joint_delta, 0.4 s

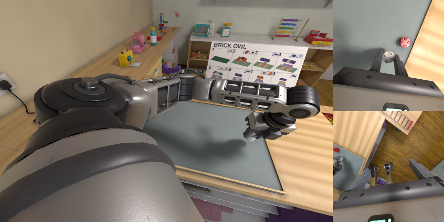R joints 131 32 -117 73 -57 98 -146, 495 -220 339, 0 0 -100, 0 -100 0, 110. L joints 67 30 -70 93 55 -103 107, 501 168 63, 17 21 -96, 79 -62 0, 31. Torso joints 338. Base. Head 60 43. Camera 81 72 456, 36 63 -68, 87 -50 0

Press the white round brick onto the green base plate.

R500499500499500501500500 L476655537516531515540469 B500500500
